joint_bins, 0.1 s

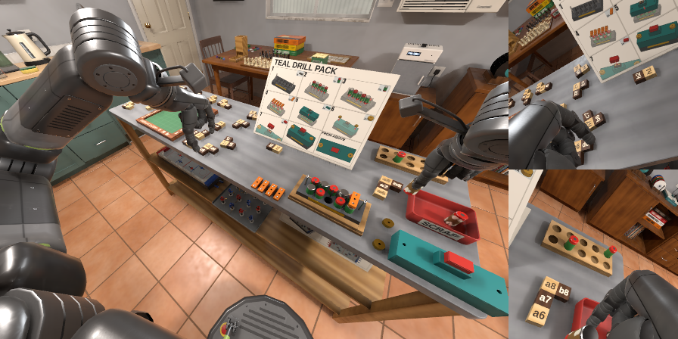R joints 139 48 -120 120 79 -86 101, 471 -240 113, -1 0 -100, 83 -55 -1, 8, tips 15 32 124, 15 63 125, 7 45 63, -10 42 56, -22 41 51. L joints 98 65 -55 127 79 -99 56, 421 260 171, 0 -1 -100, -100 1 0, 39, tips 15 -9 124, 15 -84 125, 6 -43 74, -10 -40 66, -21 -39 60. Torso joints 212. Base. Head 18 40. Camera 134 27 417, 64 24 -73, 31 -95 -4

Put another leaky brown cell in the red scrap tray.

127 142 124 126 121 138 106 0 128 128 128 128 128 128 128 128 128 128 128 128 128 128 128 128 128 128 128 128 128 128 104 128 128 128 128 128 128 128 128 128 128 128 128 128 128 128 128 128 128 128 128 128
